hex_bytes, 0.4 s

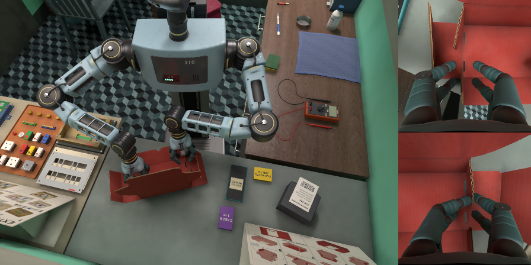R -278 995 317, 6 95 -31, -98 -1 -21, 0, tips 18 6 124, 19 19 132, -19 21 131, -19 -21 131. L -92 961 401, 7 95 -30, -98 0 -22, 28, tips 19 22 131, 19 -22 131, -19 -22 131, -19 22 131. Base. Camera 1834, -3 88 47, 100 3 0

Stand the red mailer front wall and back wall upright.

800800800800800800FFF8008008008008008008008008008008008008008008008008008008E880088E80080076E7FC80088C7F28007797F0800800800
